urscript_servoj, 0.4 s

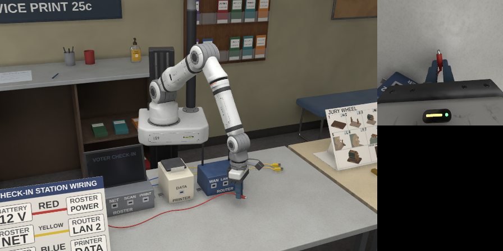R joints -29 49 98 1 27 150, 569 281 64, 9 5 -99, 85 -53 5, 11. Torso joints 576. Base. Camera 1823 -50 920, -91 9 -40, 10 100 1
servoj([-0.5033, 0.8607, 1.7135, 0.0087, 0.4651, 2.6264])
rq_move(230)
set_torso([0.576])
set_base([0.000, 0.000, 0.0000])

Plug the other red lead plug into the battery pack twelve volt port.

servoj([-0.3665, 0.7931, 1.7603, -0.2926, 0.4673, 2.4388])
rq_move(255)
set_base([0.000, 0.000, 0.0001])
